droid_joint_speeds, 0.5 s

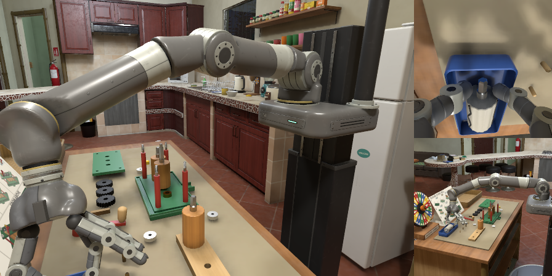R joints -12 78 -10 38 10 81 160, 792 218 56, -6 35 -93, -99 9 10, 27, tips 0 -26 176, 30 125 157, 0 24 178, -30 125 157. Torso joints 853. Base. Camera 754 646 412, -46 -85 -26, -88 47 0

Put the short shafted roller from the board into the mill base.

[-0.02, -0.35, -0.04, 0.28, -0.12, 0.10, -0.03, 0.56, 0.000, -0.042, 0.000, 0.000, 0.000, 0.000, 0.000, 0.041, 0.000, 0.000, 0.000, 0.000, -0.001, 0.000, 0.000, 0.000]
